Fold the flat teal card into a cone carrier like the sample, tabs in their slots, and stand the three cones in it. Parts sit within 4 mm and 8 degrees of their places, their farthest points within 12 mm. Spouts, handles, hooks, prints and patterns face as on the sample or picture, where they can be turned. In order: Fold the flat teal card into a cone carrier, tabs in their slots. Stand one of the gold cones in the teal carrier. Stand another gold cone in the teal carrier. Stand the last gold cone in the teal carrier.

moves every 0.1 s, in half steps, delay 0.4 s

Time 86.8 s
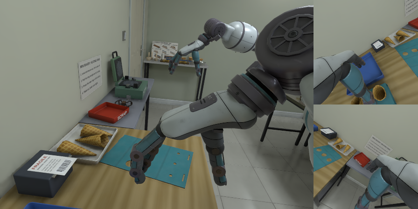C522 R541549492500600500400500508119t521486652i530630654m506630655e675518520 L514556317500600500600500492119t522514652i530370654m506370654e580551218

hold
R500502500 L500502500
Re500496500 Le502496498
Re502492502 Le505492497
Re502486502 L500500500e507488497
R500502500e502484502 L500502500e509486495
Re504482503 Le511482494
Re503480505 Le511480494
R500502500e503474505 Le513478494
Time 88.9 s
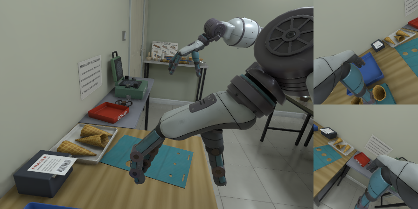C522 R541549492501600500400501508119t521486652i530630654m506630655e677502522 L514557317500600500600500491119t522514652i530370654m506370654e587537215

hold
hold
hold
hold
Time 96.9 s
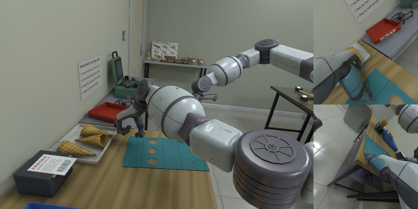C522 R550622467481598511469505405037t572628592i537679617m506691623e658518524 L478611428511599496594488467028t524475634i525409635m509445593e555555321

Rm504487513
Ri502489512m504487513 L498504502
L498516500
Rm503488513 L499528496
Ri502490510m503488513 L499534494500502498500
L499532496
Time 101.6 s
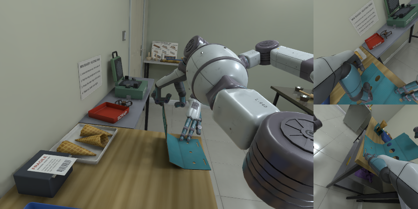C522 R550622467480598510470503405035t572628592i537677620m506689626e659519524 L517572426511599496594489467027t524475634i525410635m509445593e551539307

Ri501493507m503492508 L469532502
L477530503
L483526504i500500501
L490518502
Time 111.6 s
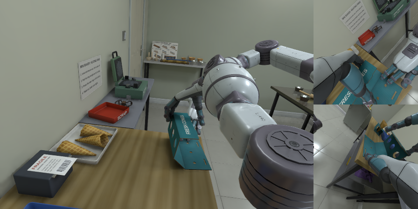C522 R550622467481598510470504405035t572628592i538677619m506690625e659519524 L540585428502599488590493458119t521513652i530368652m506370654e552545308

L524534489506534517500
Rm502491510 L518538489511530520500
L512540488515526520500
Ri501492507 L508542489517524519500t500501500
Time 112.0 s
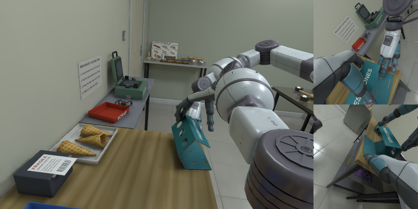C522 R550622467481598510470504405035t572628592i538677619m506690625e659519524 L548588426490599488579500439119t521513652i529368653m506370654e552545303

L503542490519524519500e516546434
L503542492519522519500e520548436
L499534494518516515500e520544448
L497526495513510508500
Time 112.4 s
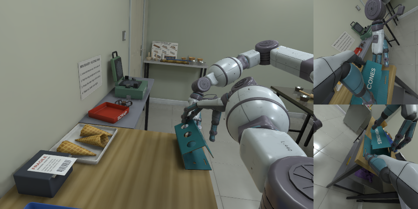C522 R550622467481598510470504405036t572628592i538677619m506690626e659519524 L552593424473596499563517424119t521513652i530370654m506370654e553550292

Ri501493508m501491509 L496518499506506503500
hold
Li500503501
Ri501491509 Lt500499500
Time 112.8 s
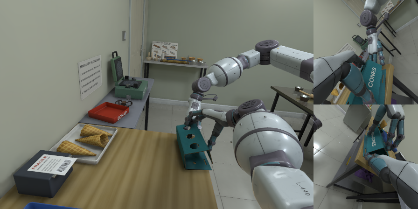C522 R550622467480598510470504405035t572628592i538677619m506690626e659519524 L553600423461590518546537419119t521514652i531370654m506370654e557561278

Rm502491510
Ri501491510 Li500502501
Ri501491510 L496506499
L498510500502506500500
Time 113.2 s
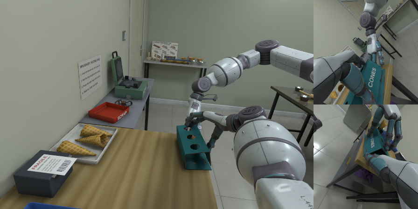C522 R550622467480598510470504405036t572628592i537677619m506690625e659519524 L553601423460589521545538419119t521515652i531370654m506370654e557562277

Ri501492509 L500512498502512500500i499502500
L501516496502512500500
L498516498502508500500i500501500
L498516500502504500500i501499500
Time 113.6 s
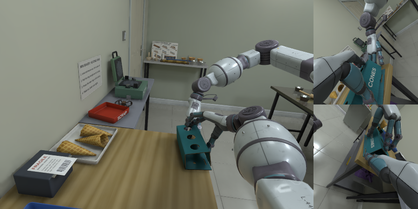C522 R550622467480598510470504405035t572628592i537677619m506690626e659519524 L553601423460589521544539419119t521514651i530371654m506370654e557562277

Ri501492508m502491509 L494512501502502500500
Ri501493508
Ri501492508 Li501500500
L496506501
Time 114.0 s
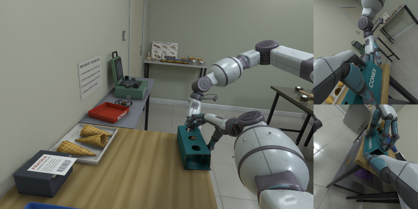C522 R550622467481598510470504405036t572628592i537678619m506690626e659519524 L554604422461588526538541417119t522514651i529372654m506370654e559564273

Ri501493507
Ri501492508 Li501500500
hold
hold
L496506501498502500500t499500499i501499500
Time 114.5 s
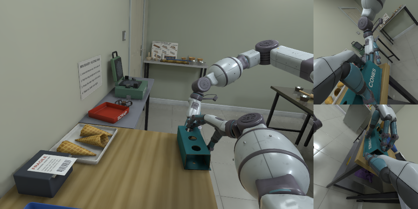C522 R550622467481598510470504405035t572628592i537677619m506689626e659519524 L554604422461588527537542417119t522514652i530371654m506370654e559565272

L496506499498504500500t499501499
L496506499498506500500t499503498
L494506499498506500500t498506497
L494504501498506500500
L494504501498506498500i501502501
L492504501498506500500
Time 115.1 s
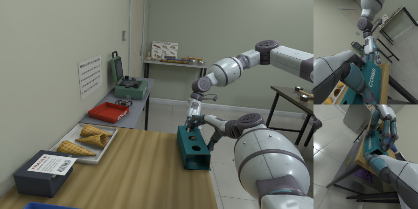C522 R550622467481598510470504405035t572628592i537677619m506690626e659519524 L554604422461588527536542417119t522514651i530369653m506370654e559565272

L492504501498506500500t498502499i501503501
hold
hold
Lt498500500
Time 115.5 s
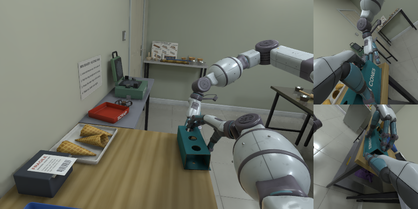C522 R550622467481598510470504405035t572628592i537677619m506690626e659519524 L554604422462588529533542415119t522519649i530369653m506370654e559563270

Rm503491509
Lt497500500
hold
R499518506 L498506502e496490501
R499500506 L502506502496496499500e495494509
R499482504 L504506503496490497500t498499500i502500500e495500519
R499470506m502492508 L505506505494488497500t501495503i501501500
R499468510i500496505m501494506 L506506503494488499500t503494503
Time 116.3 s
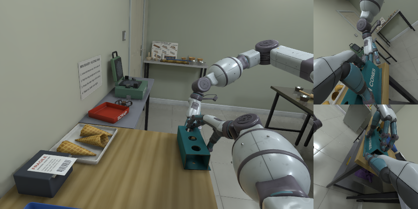C522 R550622467481598510470504405035t572628592i537677619m506689626e659519524 L553604422463588529532542415119t521520648i530371654m506370654e559563270

R497476522i500503497m500500501 L504508501496492499500
R497482536i499506493m498507493 L500504500t501498501i500501500
R498480552i499506493m498508492 L500486500
R497472558 L504464501
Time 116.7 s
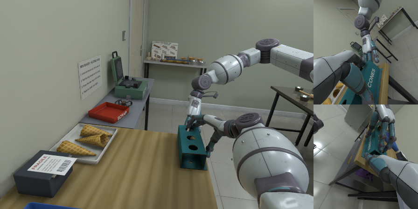C522 R550618468483597515470509405029t572628592i538671626m508683632e659516524 L554604422462589527536541416119t519518649i531370653m506370654e559563272

R498462556i500502498m499503497 L508436503i500498499e486452512
R499454544 L510416503i500495498e484436514
R502448529 L510408501i500494498e484432510
R502452514 L510418499e489442508
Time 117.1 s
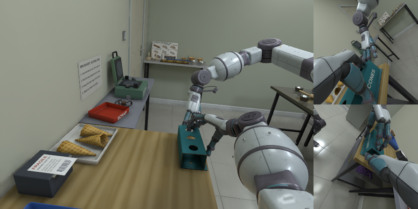C522 R550612477484597518470512405034t572628592i538676621m507688628e664518525 L555602422461589525539540417119t521513652i530375655m506370654e558562274

R499470506 L508436499e491454505
L504458501
L500480500
hold
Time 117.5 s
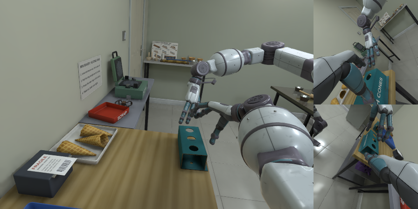C522 R550602485484597518470512405035t572628592i538677619m506690626e669519525 L557585423461589524539539417119t521513652i530375655m506370654e555549276

R500500500 L500500500
hold
hold
hold
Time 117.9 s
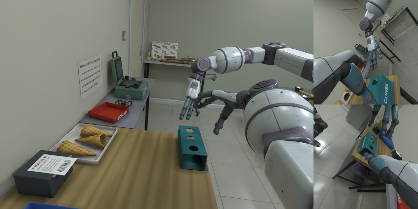C522 R550600486484597518470513405035t572628592i538677619m506690626e669519525 L558578423461589524539539417119t521513652i530374655m506370654e554545276

L500500500
L502498498
hold
hold
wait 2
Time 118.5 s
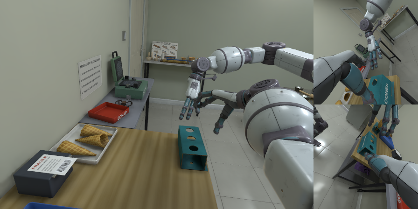C522 R550600486484597518470513405035t572628592i538677619m506690626e669519525 L558577423461589524539539417119t521513652i530374655m506370654e554545277

B500499500
B501496500
B502494500
B502491500
B502489500
B503486500
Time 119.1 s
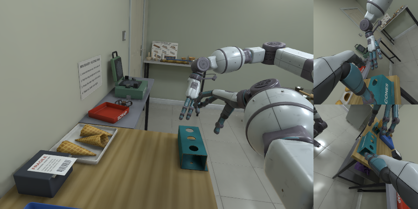C522 R550600486484597518470513406035t572628592i538677619m506690626e669519526 L558577423461589524539539417119t521513652i530374655m506370654e554545277

B504484500
B504482500
B504480500
B505477500
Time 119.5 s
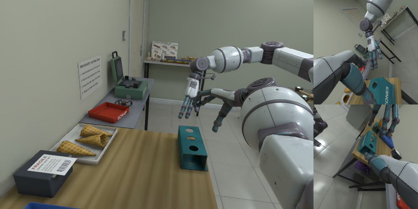C522 R549600491484597518470513405035t572628592i538677619m506690626e668519530 L558577427461589524539539417119t521513652i530374655m506370654e553545282

B505475500
B506473500
B506471500
B507470500
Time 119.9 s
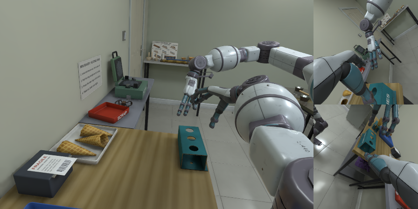C522 R548600498484597518470513405035t572628592i538677619m506690626e667519536 L557577434461589524539539417119t521513652i530374655m506370654e553545288

B507468500
B508466500
B508465500
B508464500
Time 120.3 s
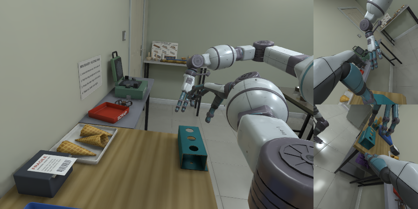C522 R546600511484597518470513405035t572628592i538677619m506690626e665519551 L555577448461589524539539417119t521513652i530374655m506370654e551545302

B508463500
B508461501
B509460501
B509459500
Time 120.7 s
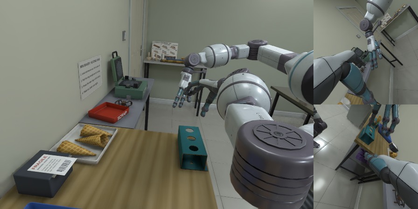C522 R544600524484597518470513405035t572628592i538677619m506690626e664519562 L553577461461589524539539417119t521513652i530374655m506370654e549545313

B509459500
B509459500
B509459500
B509458500
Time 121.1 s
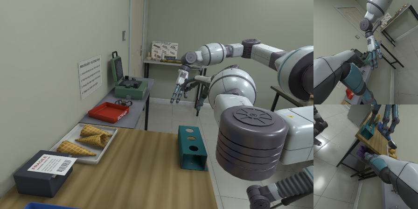C522 R542600540484597518470513405035t572628592i538677619m506690626e661519578 L551577477461589524539539417119t521513652i530374655m506370654e547545329

B509458500
B509458500
B509458500
B509459500
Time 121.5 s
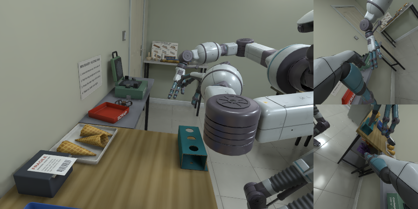C522 R540600558484597518470513405035t572628592i538677619m506690626e659519596 L548577495461589524539539417119t521513652i530374655m506370654e545545347

B509460500
B509460500
B509461500
B509462500
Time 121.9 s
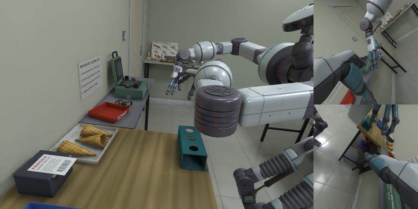C522 R537600578484597518470513405035t572628592i538677619m506690626e656519618 L546577515461589524539539417119t521513652i530374655m506370654e542545369

B508463500
B508464500
B507466500
B507468500
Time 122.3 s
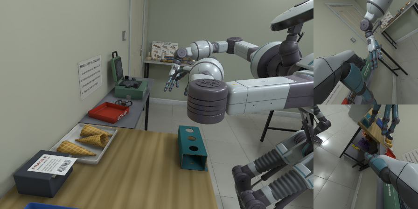C522 R535600593484597518470513405035t572628592i538677619m506690626e654519631 L543577529461589524539539417119t521513652i530374655m506370654e540545381

B507469501
B507471501
B506473500
B505475499
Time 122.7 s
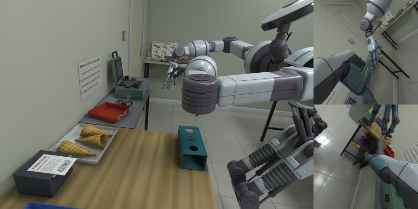C522 R533600608484597518470512405035t572628592i538677619m506690626e652519646 L541577544461589524539539417119t521513652i530373655m506370654e538545397

B505476500
B505479500
B504481500
B504484500
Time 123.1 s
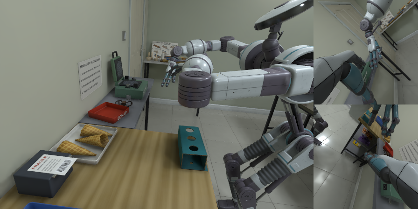C522 R531600620484597518470513405035t572628592i538677619m506690626e650519658 L540577556461589524539539417119t521513652i530373655m506370654e536545409

B503486501
B503488500
B502490500
B501493500
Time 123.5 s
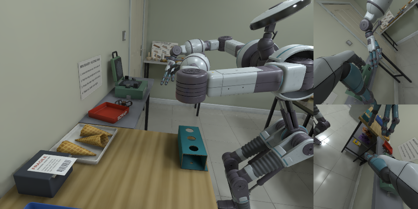C522 R530600629484597518470512405035t572628592i538677619m506690626e649519667 L538577565461589523539539417119t521513652i530373655m506370654e535545418

B501496500
hold
hold
hold
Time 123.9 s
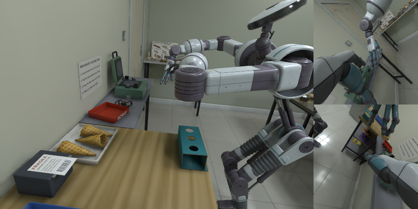C522 R529600633484597518470512405035t572628592i538677619m506690626e648519673 L538577570461589523539539417119t521513652i530373655m506370654e534545424

hold
hold
R502492484 L492502485498500502500t500496501i499500500m500502500
R504482462498500500500 L481504465493498503500t500492501i500504500m500505500
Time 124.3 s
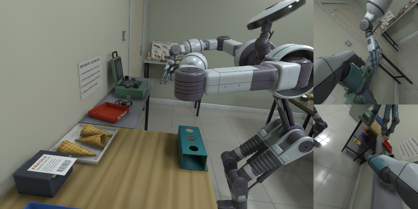C522 R529600634484597518470513405035t572628592i538677619m506690626e648519674 L538577570461589524539539417119t521513652i530373655m506370654e534545425

R506468434494500499500 L467506436485500504500t500489501i500507500m500508500e510466445
R507458414490500499500 L458508417477506507500t500489501i500509500m500510500e515444425
R509452402488500500500 L447508397467512507500t500492500i500509499m500511500e525428417
R509450398488498500500 L440508386461516506500t500495500i500510500m500511500e531422412
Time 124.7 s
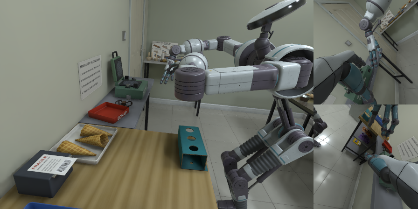C522 R529598630484597517470512405035t572628592i538677619m506690626e648519674 L536578567460589521539538416116t521510652i530375655m506372654e535544421

R509448396486498500500 L437508381463516505500i500510500m500510500e538426409
R509450396486500498500 L437510381465514501500t500499498i500510500m500510500e541438413
R507448396488500498500 L437506381470512500500t500495500i500505500m500511500e546444420
R509448396488498500500e472458488 L437506379472512498500t500492500i500505500m500505500
